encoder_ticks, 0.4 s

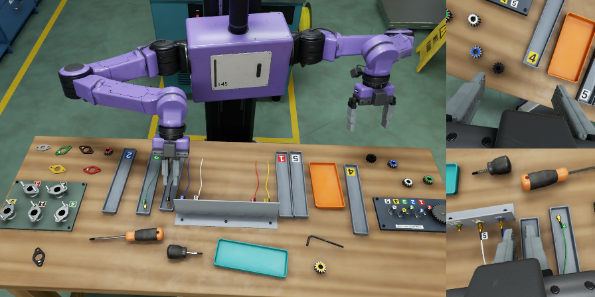R joints 107 67 89 127 -77 -105 101, 507 -249 101, 57 -12 -81, -15 -99 5, 17. L joints 104 86 108 128 -42 -122 85, 419 331 154, 37 0 -93, 0 -100 0, 94. Torso joints 566. Base. Camera 1093 -172 950, -62 7 -78, 12 99 0
3267,2808,3056,3498,1173,858,3194,17,3231,3023,3277,3505,1566,662,3011,94,566,0,0,2048

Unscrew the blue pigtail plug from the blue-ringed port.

3179,2749,3016,3484,977,965,3251,17,3231,3024,3277,3505,1566,663,3011,94,566,0,0,2048
